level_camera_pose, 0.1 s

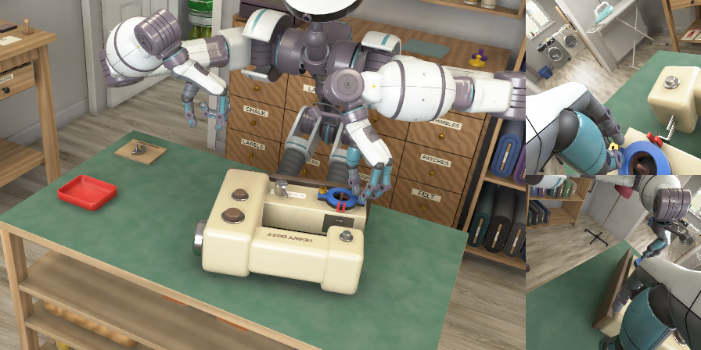R -88 663 1336, 0 100 0, 99 0 -15, 26, tips 21 26 153, 22 90 154, 9 54 93. L 298 737 1180, 0 100 -2, -72 1 69, 6, tips 20 -42 153, 33 -68 154, 9 -70 153. Base. Camera 874, 4 52 86, 100 -8 0
R478666584500600500599500485026t500500500i500500500m500500500 L574684545500600498428501569006t500500500i500500500m500500500 B500500500

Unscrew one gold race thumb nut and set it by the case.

R478665584500600500599500485026i500499500m500500501 L575684545503600500410503543000t502483495i498508496m500507497
